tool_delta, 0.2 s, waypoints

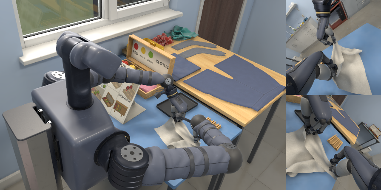R 336 985 971, -1 100 -1, 52 1 85, 0, tips 14 35 125, 24 48 125, 6 48 126, -10 43 56, -22 42 51. L 247 974 1091, 0 100 0, -79 0 62, 0, tips 14 -38 125, 24 -47 125, 7 -47 125, -10 -43 56, -22 -42 51. Base. Camera 1061, 4 60 80, 100 -7 0

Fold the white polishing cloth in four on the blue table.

R496519507499500502500t505537482i494483491m498483489r500500500l500500500 L478498509500499501500t506462480i493516492m497518489r500500500l501501501 B500500500
